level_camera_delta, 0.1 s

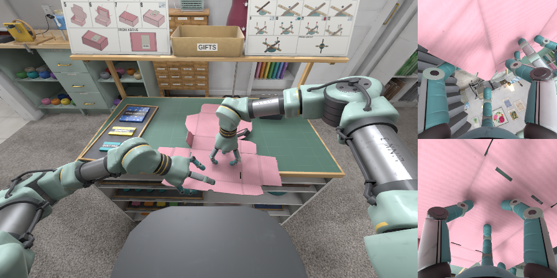R 65 528 395, -2 100 -1, -7 -1 -100, 58, tips 0 -37 147, 32 18 147, -32 18 146. L -21 485 273, 69 71 11, -7 -9 99, 76, tips 0 45 147, 41 -25 146, -39 -22 147. Base. Head 0 46. Camera 546, 0 72 69, 100 0 0

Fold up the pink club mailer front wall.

R501520500502499504504t500500499i507501504m500500500 L500500503500500500484t500500500i493508499m500500500 B500500500
